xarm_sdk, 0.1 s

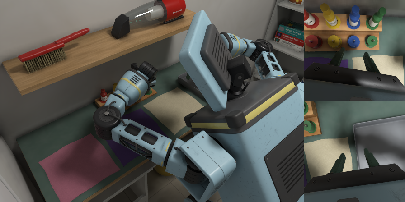R 542 -186 114, 31 3 -95, 9 -100 0, 57. L 631 95 85, 45 -10 -89, -22 -98 0, 58. Base. Camera -160 636 881, 59 -46 -67, -62 -78 -1
right.set_servo_cartesian([542.1, -186.1, 113.6, -179.8, -18.2, 5.2])
right.set_gripper_position(442)
left.set_servo_cartesian([630.5, 94.6, 85.0, -179.8, -27.2, -12.9])
left.set_gripper_position(450)
base.move(0.0, 0.0, 0.0)

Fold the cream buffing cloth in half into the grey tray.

right.set_servo_cartesian([542.1, -185.8, 113.8, -179.8, -18.2, 5.2])
left.set_servo_cartesian([605.5, 95.5, 90.9, -179.2, -23.7, -19.4])
base.move(-0.1, 0.0, 0.0)
